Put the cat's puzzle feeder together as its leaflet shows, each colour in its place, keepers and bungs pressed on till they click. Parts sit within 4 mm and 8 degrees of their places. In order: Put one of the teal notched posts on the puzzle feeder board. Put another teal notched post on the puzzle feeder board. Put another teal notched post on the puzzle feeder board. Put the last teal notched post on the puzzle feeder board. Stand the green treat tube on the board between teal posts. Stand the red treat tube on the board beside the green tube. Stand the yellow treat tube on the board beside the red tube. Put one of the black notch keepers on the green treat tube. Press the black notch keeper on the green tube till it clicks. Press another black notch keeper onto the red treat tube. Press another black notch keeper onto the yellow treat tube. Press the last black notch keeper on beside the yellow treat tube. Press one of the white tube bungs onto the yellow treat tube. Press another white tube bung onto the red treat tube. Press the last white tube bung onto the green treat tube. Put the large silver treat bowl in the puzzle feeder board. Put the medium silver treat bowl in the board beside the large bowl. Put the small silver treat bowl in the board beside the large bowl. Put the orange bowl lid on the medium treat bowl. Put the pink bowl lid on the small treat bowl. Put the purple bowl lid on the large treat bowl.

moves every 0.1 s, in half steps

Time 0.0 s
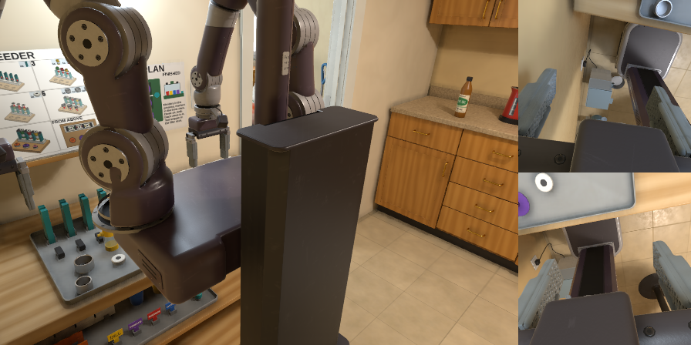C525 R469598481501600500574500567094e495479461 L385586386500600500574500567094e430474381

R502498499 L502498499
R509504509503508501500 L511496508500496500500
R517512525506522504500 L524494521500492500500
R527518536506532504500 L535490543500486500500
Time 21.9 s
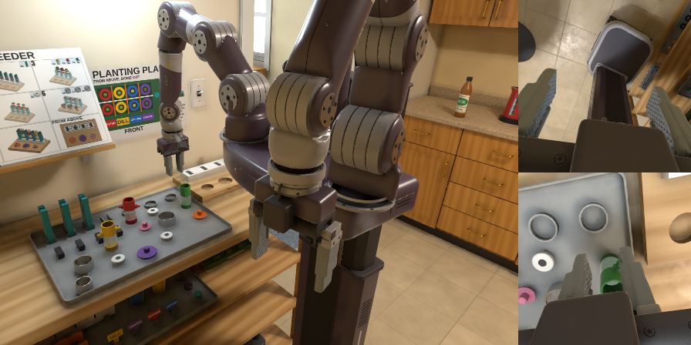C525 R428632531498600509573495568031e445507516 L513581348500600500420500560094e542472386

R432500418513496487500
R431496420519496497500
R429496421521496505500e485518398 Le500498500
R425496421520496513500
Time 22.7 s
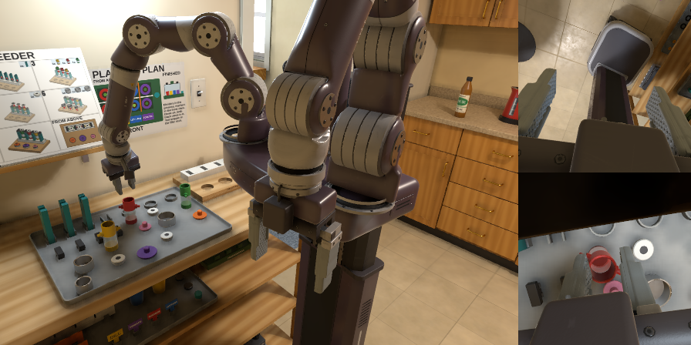C525 R396632497488594533572486568031e434515478 L513581348500600500420500560094e542472386

R425498421505500520500
R428508422504498521500e496536446 Le500498500
R429520426502498521500e494548452 Le499498498
R445526443499500521500e499548467 Le499496498
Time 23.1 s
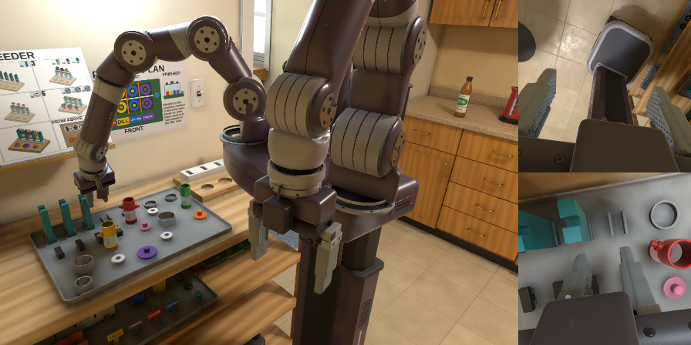C525 R383634483476590536574493567031e432522465 L513581348500600500420500560094e542472386

R462528461496500520500
R482518482
R496504496498498505500
R501498502
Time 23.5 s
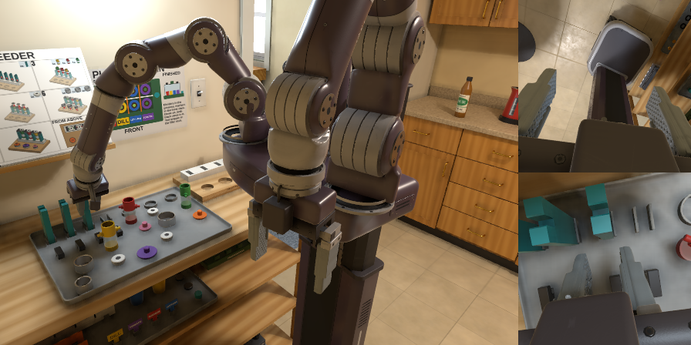C525 R378638478469588535574500567031e433528463 L513581348500600500420500560094e542471386

hold
hold
hold
R502498504
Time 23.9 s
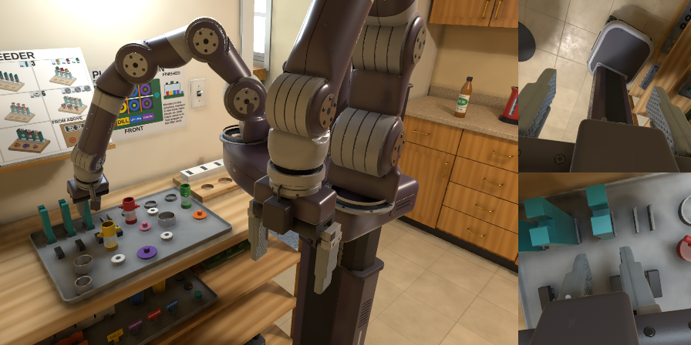C525 R378638478468588534574500568031e433528463 L513581348500600500420500560094e542471385

R504498507
hold
hold
hold
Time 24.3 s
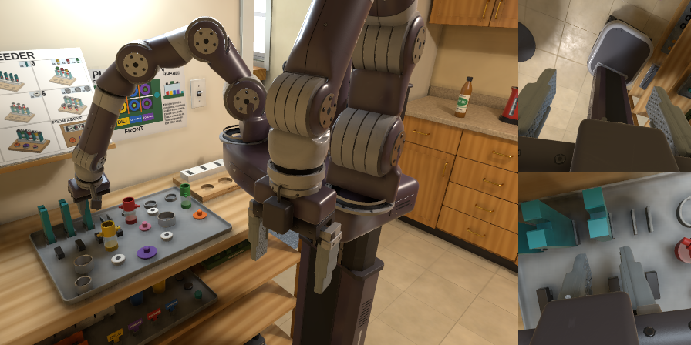C525 R378638478468588534574500568031e433528463 L513581348500600500420500560094e542471385

R490518512
R480538523
R474550533500502500500
R469548536
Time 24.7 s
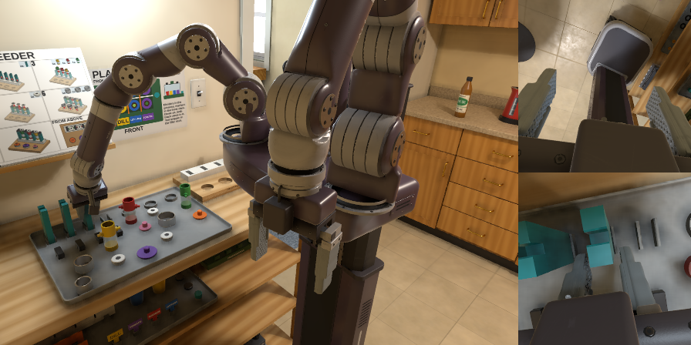C525 R373646484469588535574500567031e429535466 L513581348500600500420500560094e542471386

R470538535
R477526529
R487512518
R495502507
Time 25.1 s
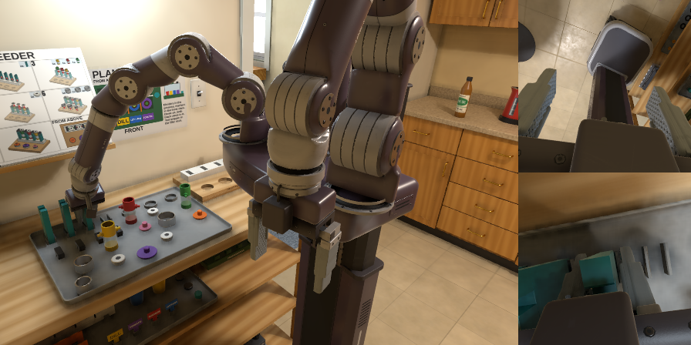C525 R369651489469589535574500567031e425542469 L513581348500600500420500560094e542471386

hold
hold
R503498501
R503498501500500500469
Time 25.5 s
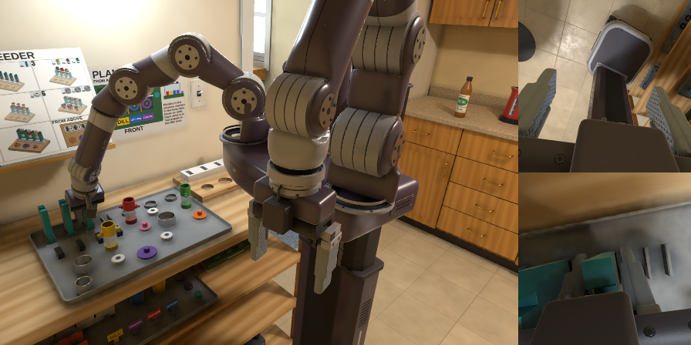C525 R368651489469588535574500567030e425542469 L513581348500600500420500560094e542471385

hold
hold
hold
R502494499
R504478496
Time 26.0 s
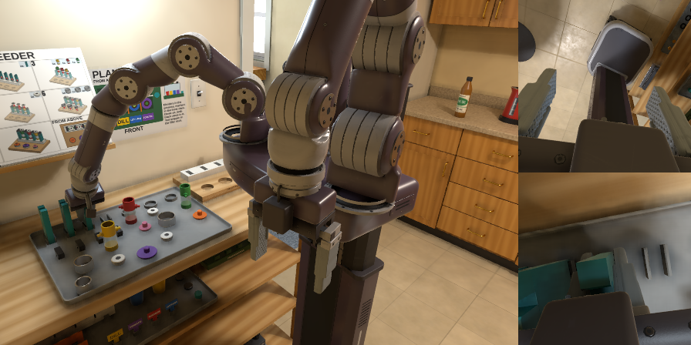C525 R368651489469588535574500567019e425542469 L513581348500600500420500560094e541471386

R513458489
R532446471
R555444459
R573438477
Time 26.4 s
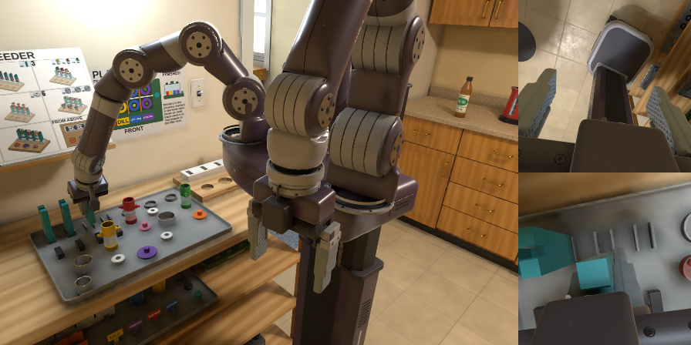C525 R376640483468588535574500567019e430532466 L513581348501600500420500560094e542471386

R584434507
R588432532e571426521
R588432546e578432526
R587434553e577434529 Le501502502
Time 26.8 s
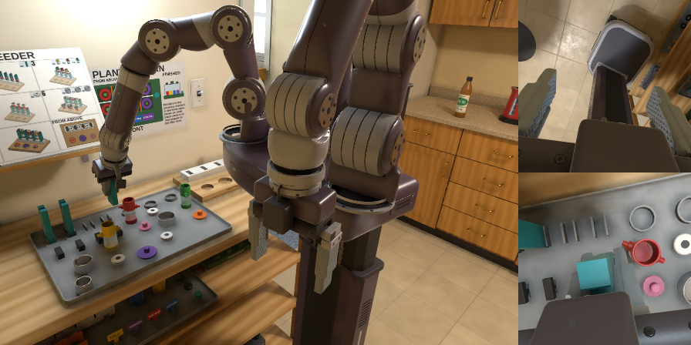C525 R394625489468588534574501567019e445516469 L513581348501600500420500560094e541471385

R586442556502500499500e574440528
R586452564e572448531 Le504504503
R585460572e563458533
R585476581e555468535 Le504502503
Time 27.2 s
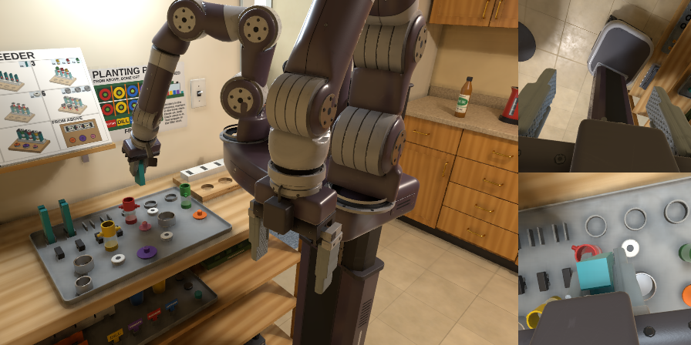C525 R411616503467588534573501568019e461505476 L513581348500600500420500560094e541471385

R579484586e546478538
R577494591e538486539
R575496592e523486547 Le502502504
R576500590e522490549
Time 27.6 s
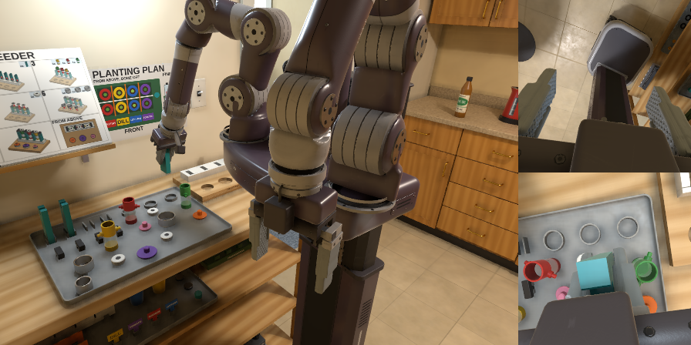C525 R427615522468588534573501568019e470502485 L513581348500600500420500560094e541471385

R576500590e527494549
R576500590e521492559 Le500500500
R579502590e511488580 Le500502500
R576508594e514496591 Le501502502
